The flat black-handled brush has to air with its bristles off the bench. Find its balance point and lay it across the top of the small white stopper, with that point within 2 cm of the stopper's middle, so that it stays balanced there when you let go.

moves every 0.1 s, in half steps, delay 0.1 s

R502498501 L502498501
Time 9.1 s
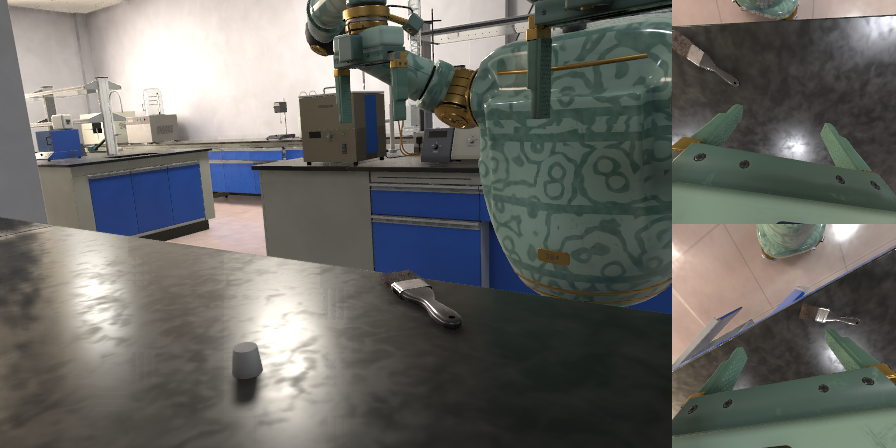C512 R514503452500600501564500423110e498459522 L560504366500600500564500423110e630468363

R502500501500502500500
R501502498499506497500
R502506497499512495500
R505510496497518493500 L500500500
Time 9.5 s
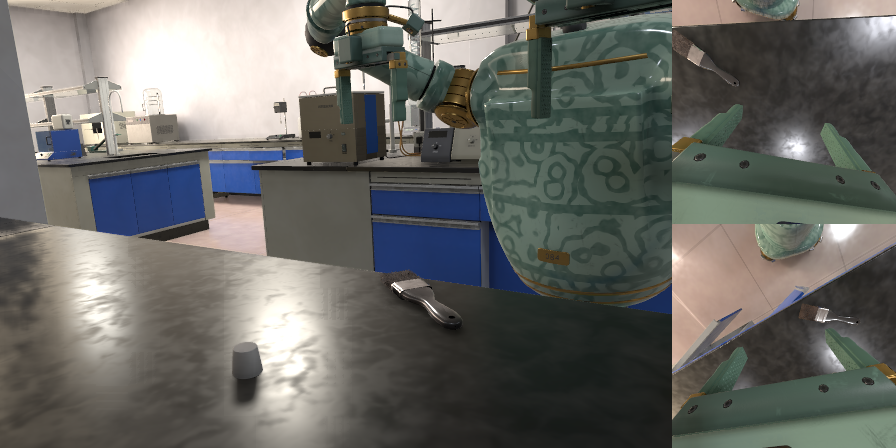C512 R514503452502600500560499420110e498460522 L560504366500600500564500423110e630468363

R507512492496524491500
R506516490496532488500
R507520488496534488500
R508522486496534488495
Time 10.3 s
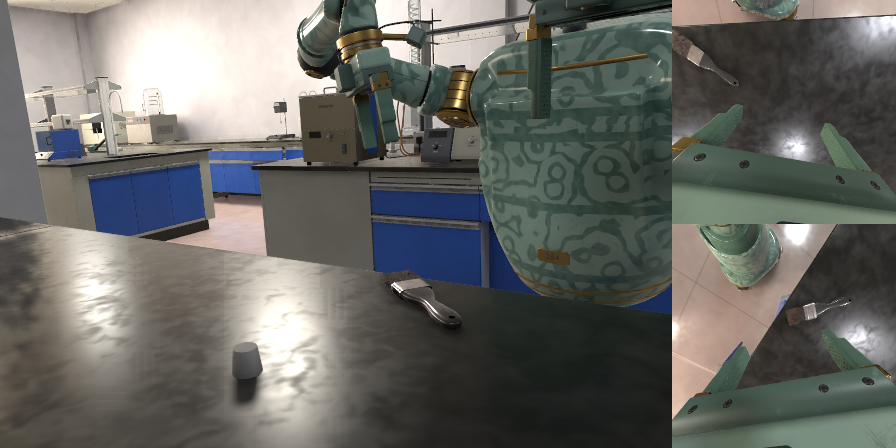C512 R517513446516598491518488402102e494470522 L560504366500600500564500423110e630468363

R511534478495534485500
R508534479494534487497
R508534479496534488500
R509534477496536488497
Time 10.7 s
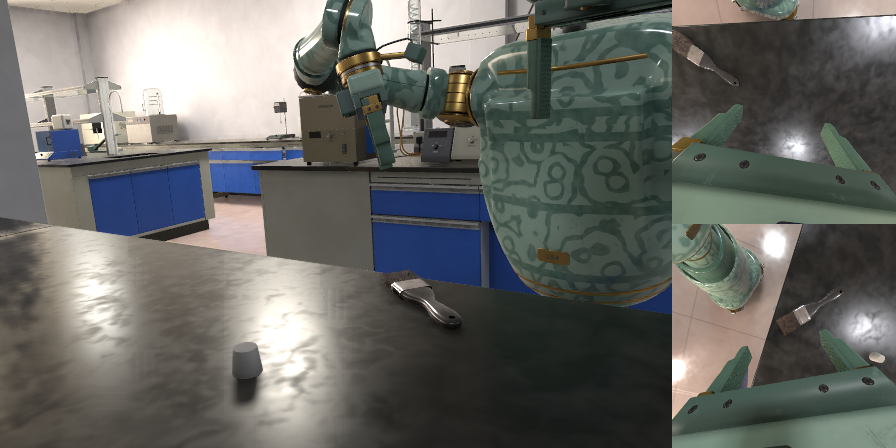C512 R519520441522596482491484402096e491478521 L560504366500600500564500423110e630468363

R509534477496536488500
R508534479494534487496
R508532479494534487500
R508532479496534488497
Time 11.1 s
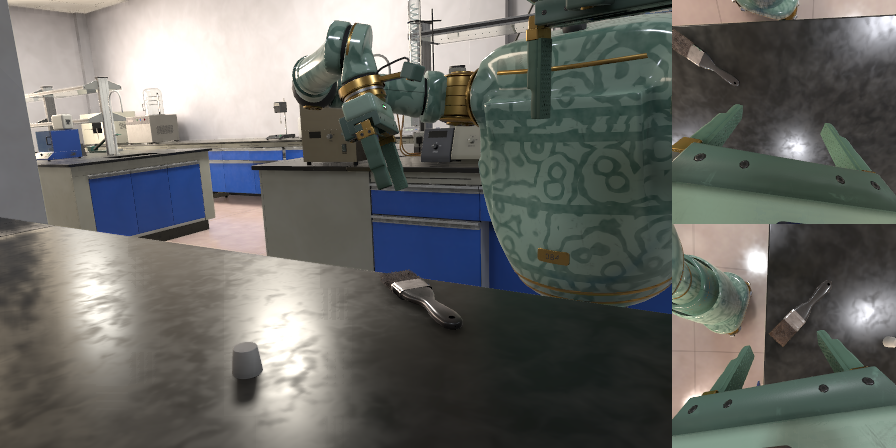C512 R521528436525593473464483408089e490485521 L560504366500600500564500423110e630468363

R509534477496534488500
R509532477496534488497
R508532479495536485500
R506532478494534487497
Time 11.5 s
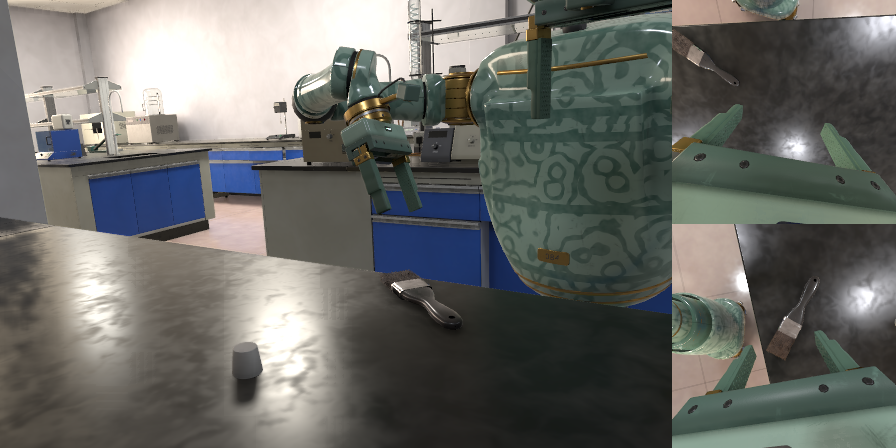C512 R522535431525590464440485421083e489493521 L560504366500600500564500423110e630468363

R506534478496534488500
R508532479496534488500
R506528483496534488500
R503526483494536487500
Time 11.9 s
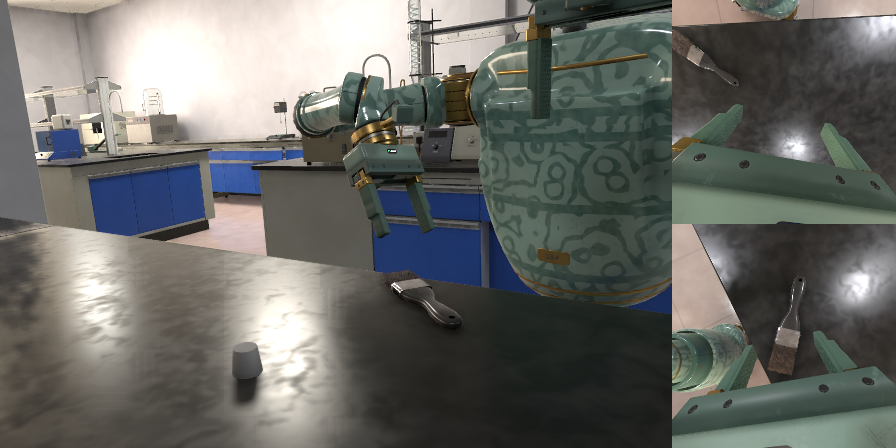C512 R523543426523586454421490440080e489500521 L560504366500600500564500423110e630468363

R504522486495536485500
R503518488497534486497
R503514488496530491497
R503512490496524491500
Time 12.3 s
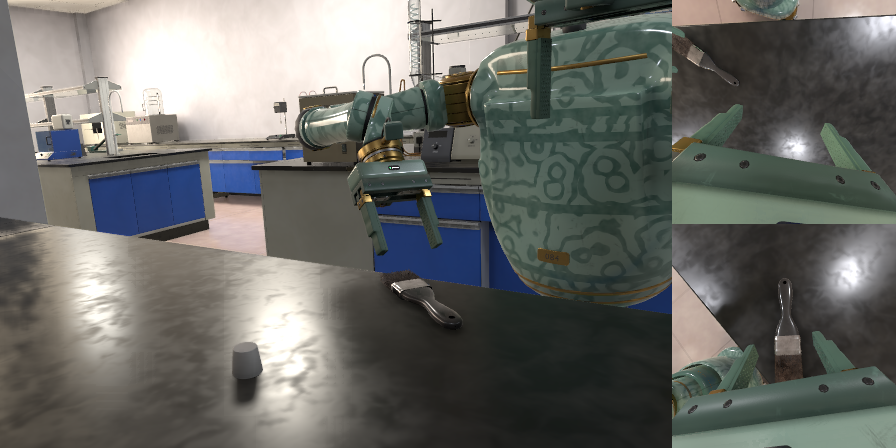C512 R524548422517582446406497466077e490507521 L560504366500600500564500423110e630468363

R503508495497516493500
R499506497499510497500
R501504498501506498500
hold
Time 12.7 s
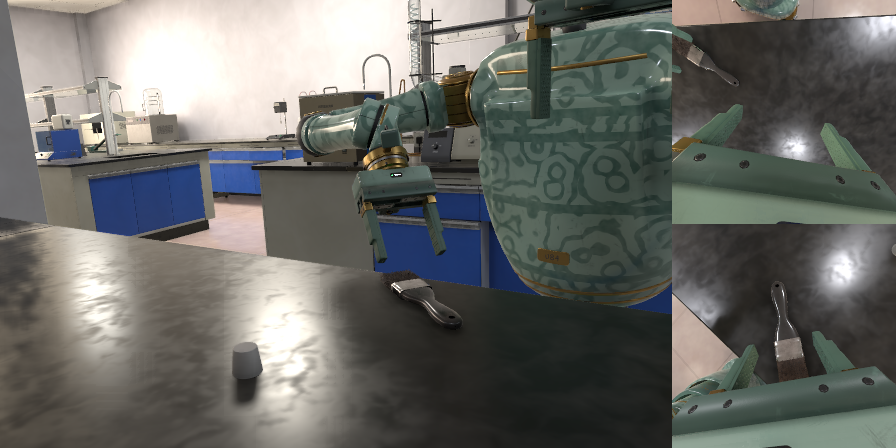C512 R524550421515581443403500474077e490509521 L560504366500600500564500423110e630468363

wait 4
R501498503
hold
hold
hold
R500512500e499500502
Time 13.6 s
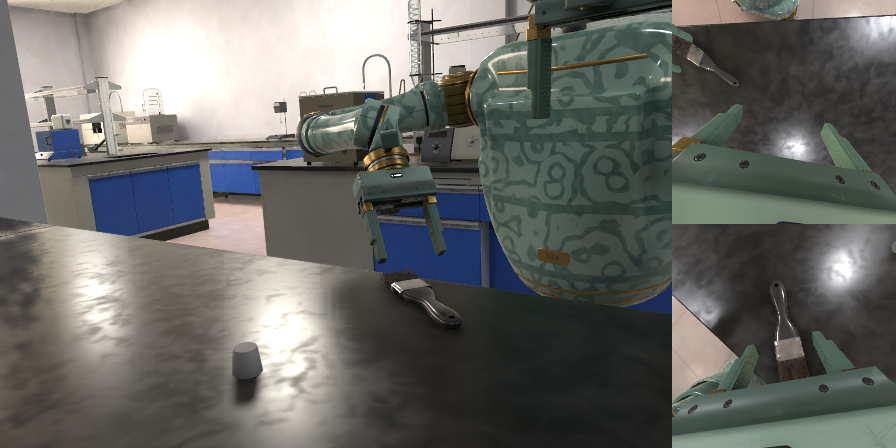C512 R524550421515581443403500475077e490509521 L560504366500600500564500423110e630468363

R500526500
R500542500
R499552502
R499542502
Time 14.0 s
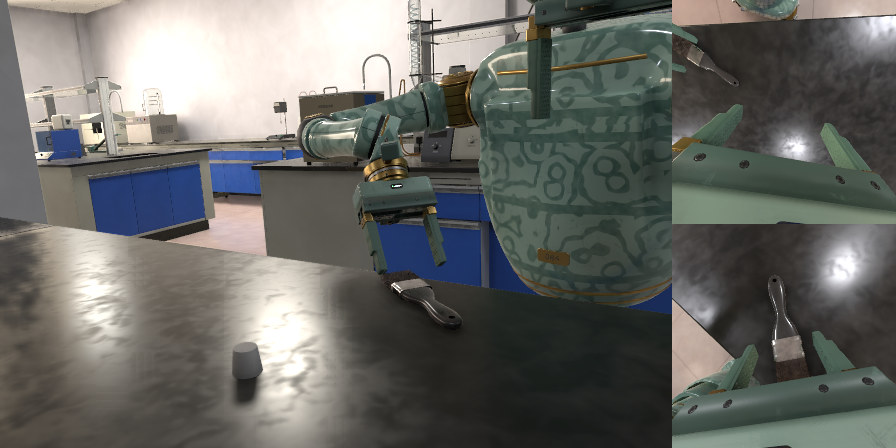C512 R524557421515581444403500475077e491513521 L560504366500600500564500423110e630468363

R500524500499500502460
R500512500499500502460
R502504501500500500460
R501504503501500498490
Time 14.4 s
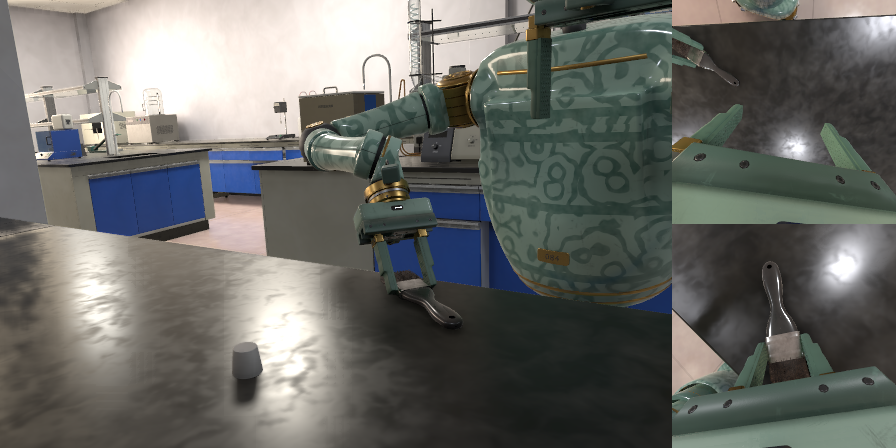C512 R524561421515581443403499474047e491515521 L560504366500600500564500423110e630468363

R501504503501500498490
R501504503500500500490
hold
hold
hold
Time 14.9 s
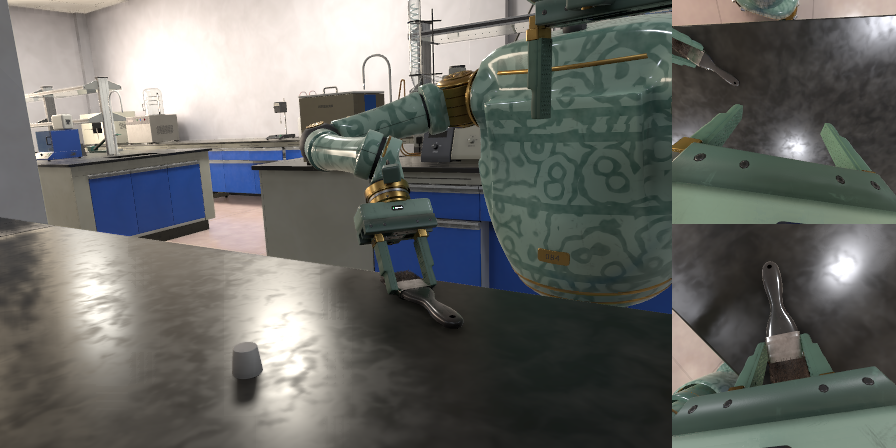C512 R524561421514581443403499474047e491515521 L560504366500600500564500423110e630468363

R501492503501502498500
R499480502501506498500
R492454493501516498500
R486434485500526500500
R471434464500534500500
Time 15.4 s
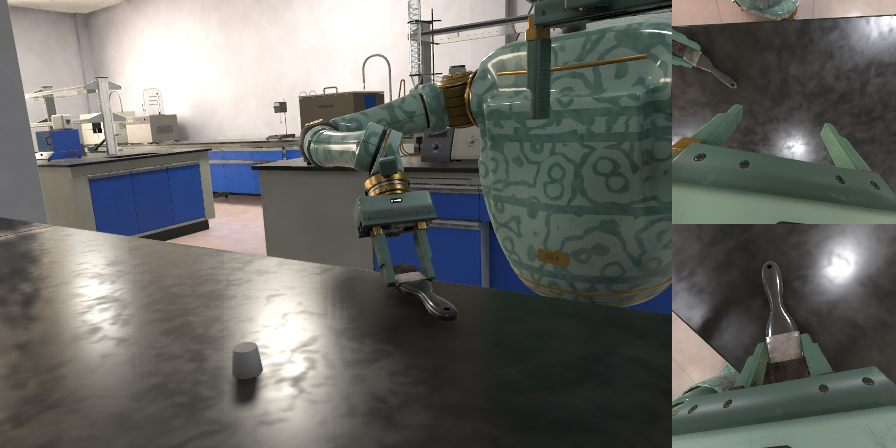C512 R523557421512581442402500480047e491513521 L560504366500600500564500423110e630468363

R454444444500538500500
R442466430500538500500
R436484424499538502500
R434494423499538502500
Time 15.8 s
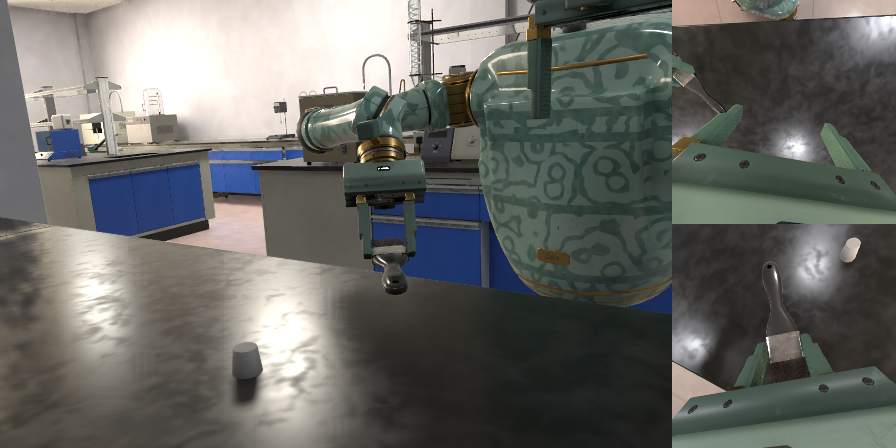C512 R514545410497581442400501507047e491507510 L560504366500600500564500423110e630468363

R435496426499538502500
R441500432499538502500
R449500441499538502500
R462498458499530502500
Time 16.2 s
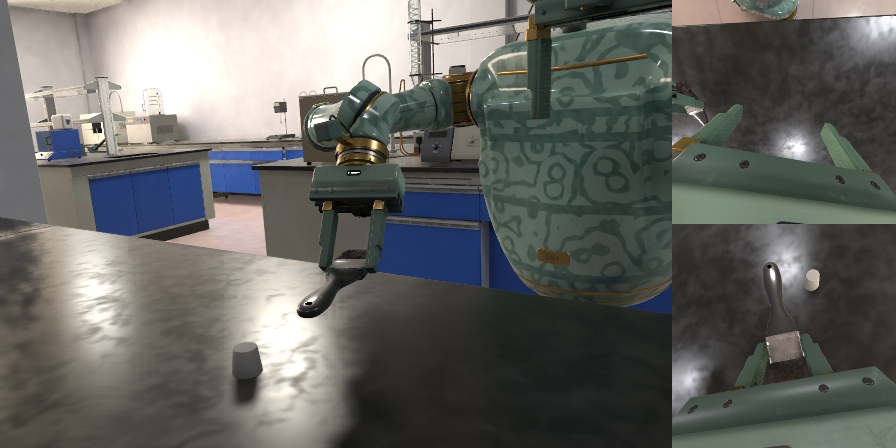C512 R500545394480581445406501535047e496506495 L560504366500600500564500423110e630468363

R477498477499522502500
R489500491499512502500 L501498503
R497500498
hold
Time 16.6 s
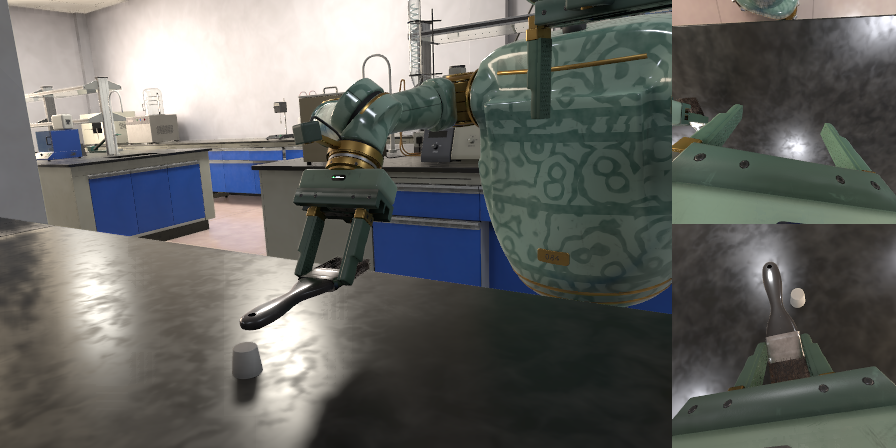C512 R494545387470581449414500551047e501504487 L560504366500600500564500423110e630468363

hold
R493500496
R483500490501500498500
R469502481503500499500
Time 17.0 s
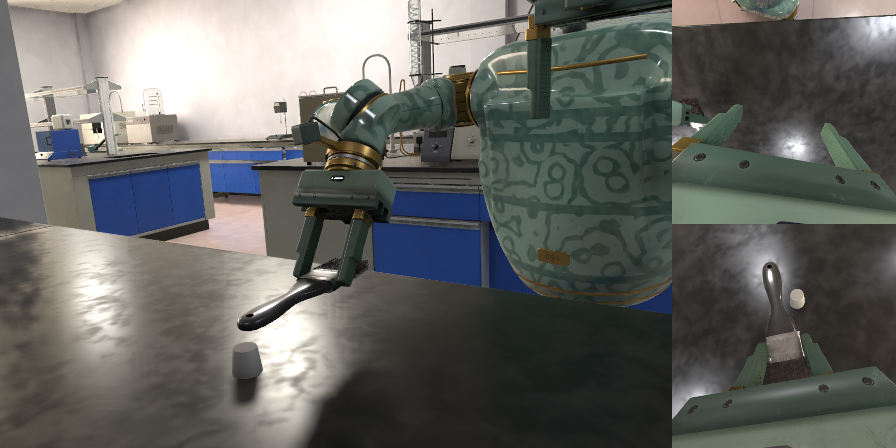C512 R493545387470581449414500550047e501505487 L560504366500600500564500423110e630468363

R455504473503500499500
R450504467503500499500
R448506466503502499500
R454518472503502499500
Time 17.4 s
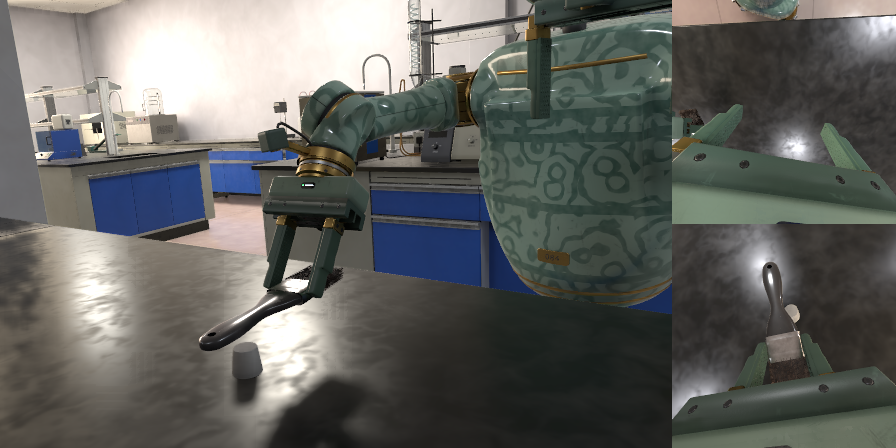C512 R483546380472583452414500550047e508504478 L560504366500600500564500423110e630468363

R466532479
R481532489
R495522497
R499514502
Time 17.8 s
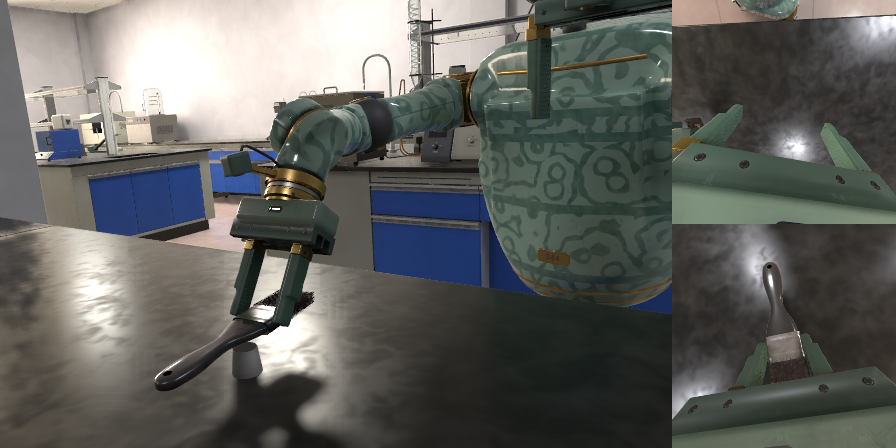C512 R477552376472584453414500551047e513506472 L560504366500600500564500423110e630468363

R502510501
hold
R502502501
hold
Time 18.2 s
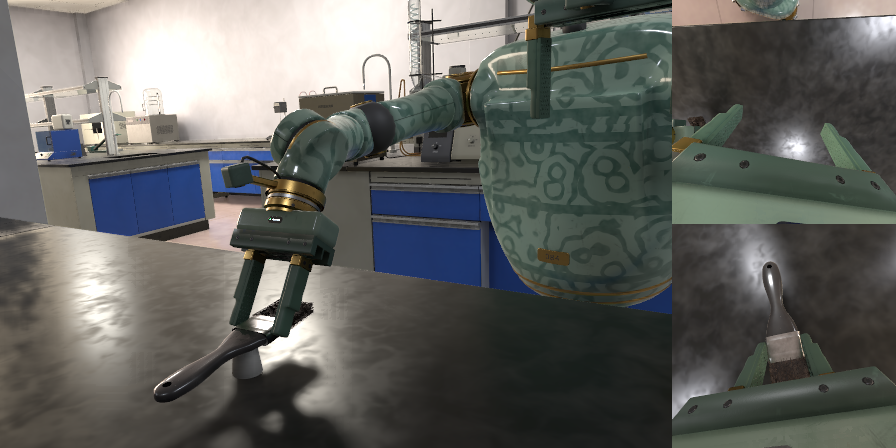C512 R477554376472583452414500551047e513507472 L560504366500600500564500423110e630468363

hold
R500500500503500499531
hold
R500500500500500500500
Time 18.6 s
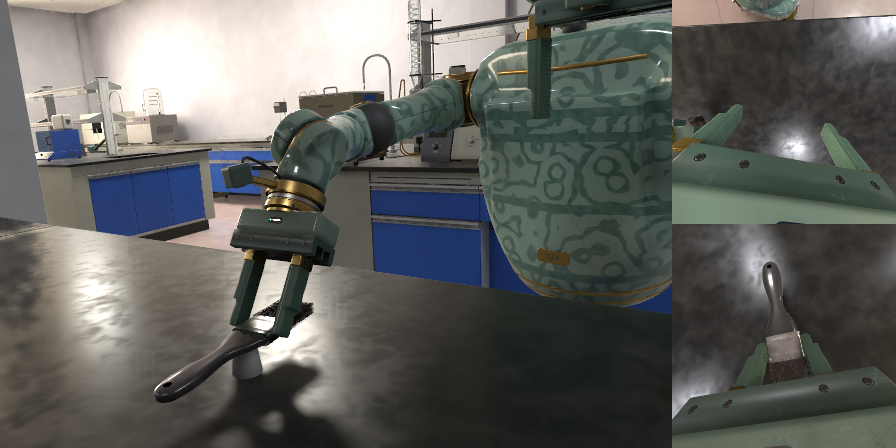C512 R477554376472584453414500551047e514507472 L560504366500600500564500423110e630468363

hold
hold
hold
hold
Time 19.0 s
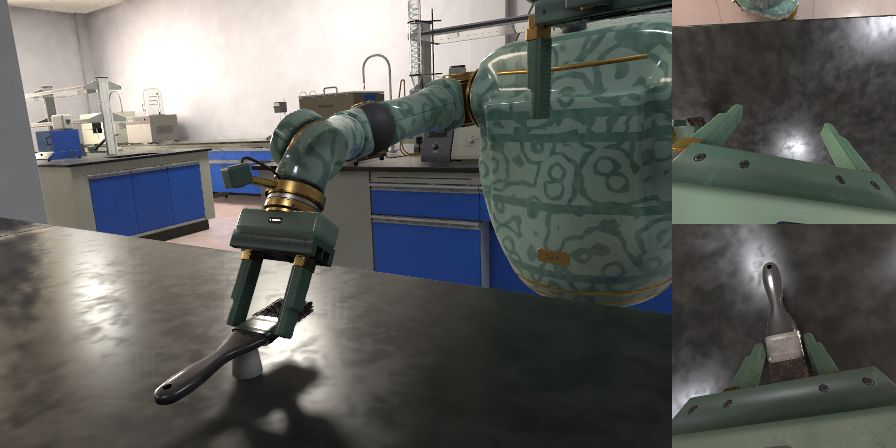C512 R477554376472584453414500551070e514507472 L560504366500600500564500423110e630468363

R502498501
R502492501
R502484501
R499466502
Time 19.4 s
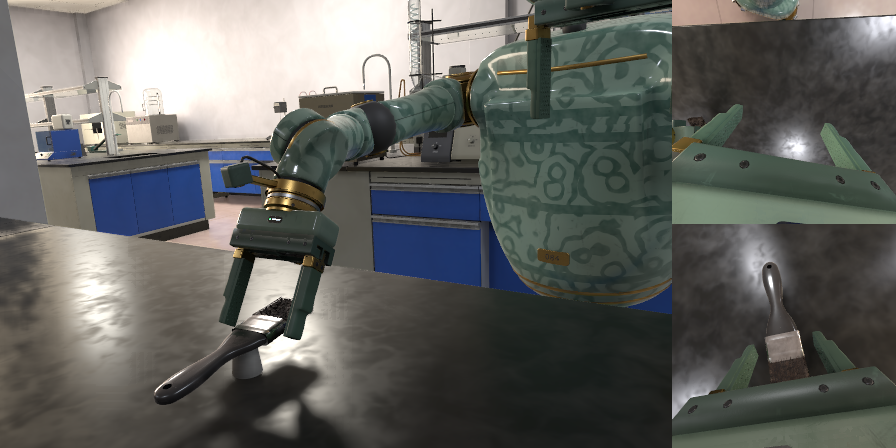C512 R477553376472584453414500551078e514507472 L560504366500600500564500423110e630468363

R500446500
R500432500
R502430501
R502440501
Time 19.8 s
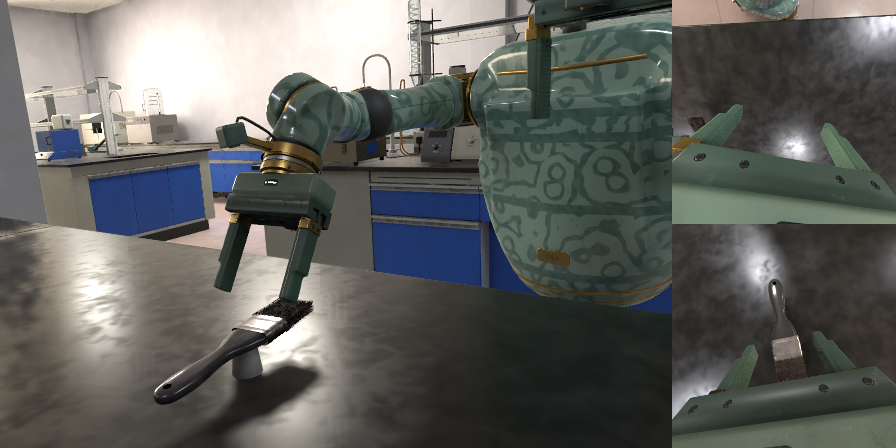C512 R477542376472584453414500551078e513501472 L560504366500600500564500423110e630468363

R500458500
R500478500
R502492501
hold
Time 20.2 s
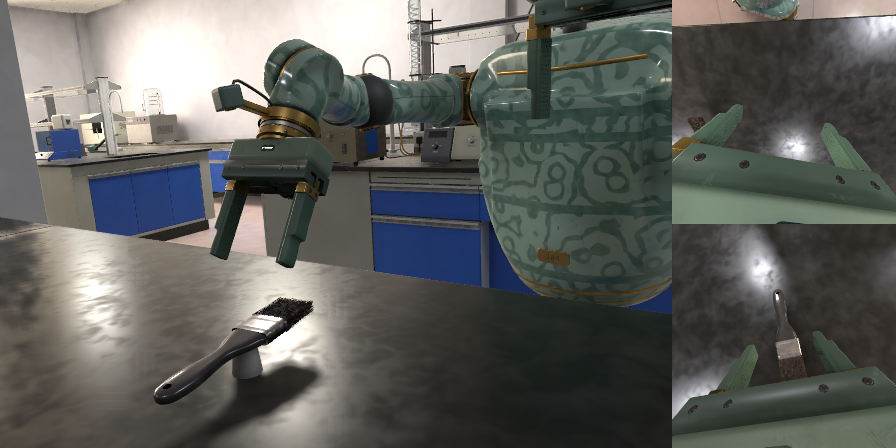C512 R477534376472584453414500551078e513496471 L560504366500600500564500423110e630468363

hold
hold
hold
hold
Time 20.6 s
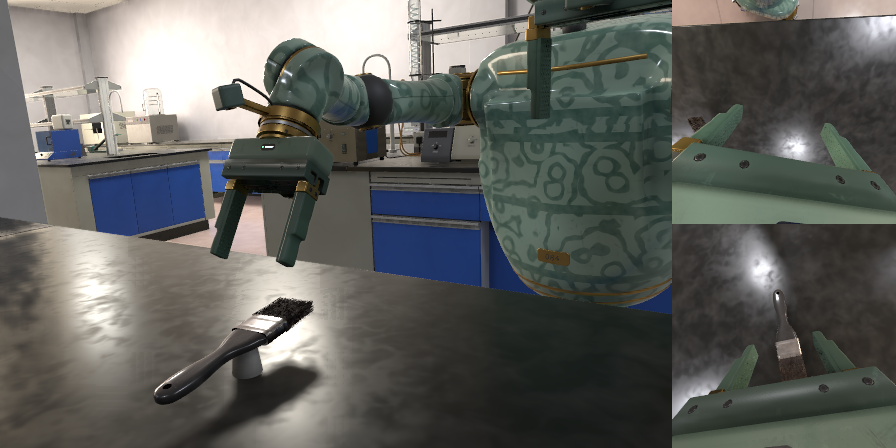C512 R477534376472584453414500551078e513496471 L560504366500600500564500423110e630468363

hold
hold
hold
hold
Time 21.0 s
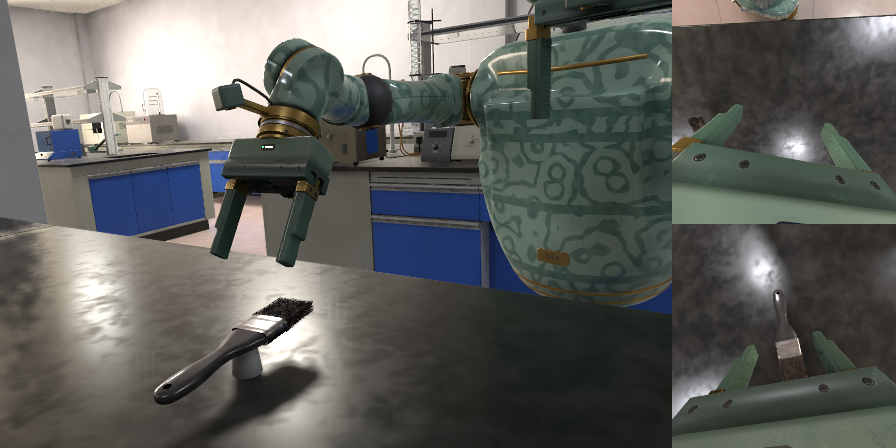C512 R477534376472584453414500551078e513496471 L560504366500600500564500423110e630468363

done
